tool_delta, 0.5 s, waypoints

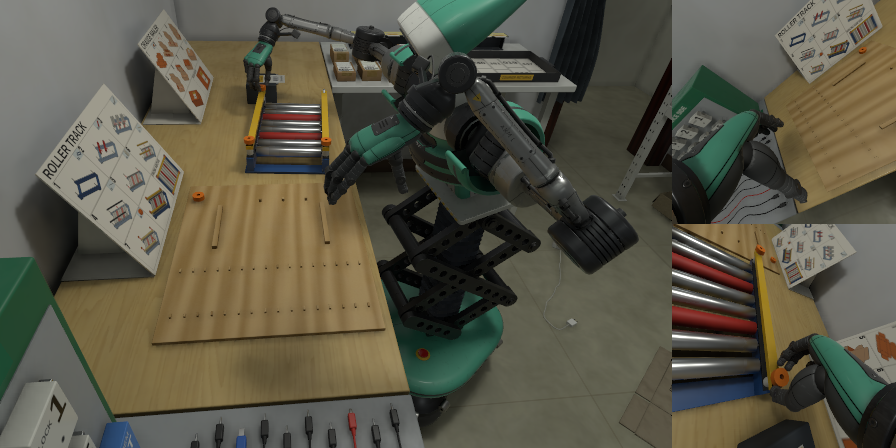R -232 603 1521, -1 100 0, -52 0 -86, 32, tips 16 23 124, 24 70 125, 6 70 125, -10 40 66, -22 39 59. L 68 408 613, 0 100 0, 99 0 11, 96, tips 15 12 123, 21 -106 124, 4 -106 125, -13 -107 122, -28 -104 102. Base. Camera 710, 3 62 78, 100 -4 0

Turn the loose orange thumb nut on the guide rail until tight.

R484506499500500500499t499501500i500500500m500500500r500500500l500499500 L500500500 B500500500
